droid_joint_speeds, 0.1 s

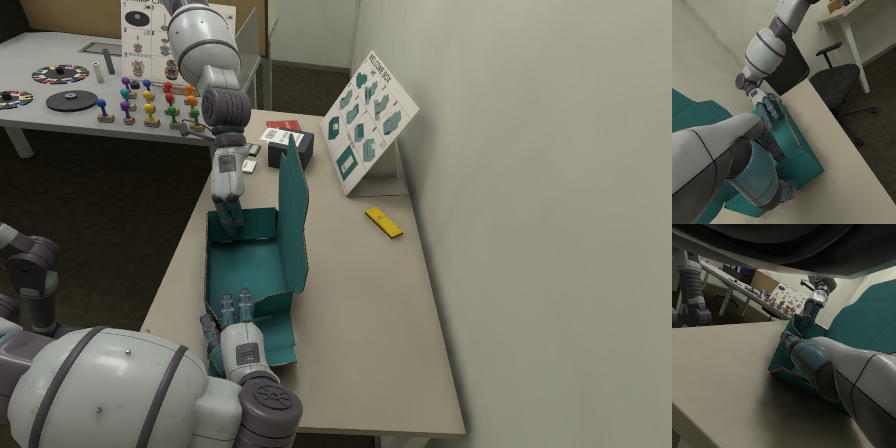R joints 77 28 -41 32 100 -99 -108, 768 -317 722, -14 29 -95, -18 93 32, 32, tips 73 128 91, 37 175 123, 4 186 131. L joints 109 33 -113 93 101 -23 -33, 713 -25 798, 11 -8 -99, -18 98 -10, 11, tips 22 -37 152, 23 -82 154, 9 -55 86. Torso joints 462. Base. Camera 872 -649 1384, 9 74 -67, 99 -2 11

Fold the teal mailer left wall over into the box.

[-0.03, 0.02, 0.01, 0.06, 0.01, 0.01, 0.02, 0.75, 0.000, 0.000, 0.000, 0.000, 0.000, 0.000, 0.006, 0.035, -0.038, -0.11, 0.07, 0.13, 0.02, 0.10, -0.01, -0.29, 1.00, 0.000, -0.015, 0.004, 0.000, 0.000, 0.000, 0.000, 0.000, 0.000, 0.002, 0.001, 0.001, 0.01]
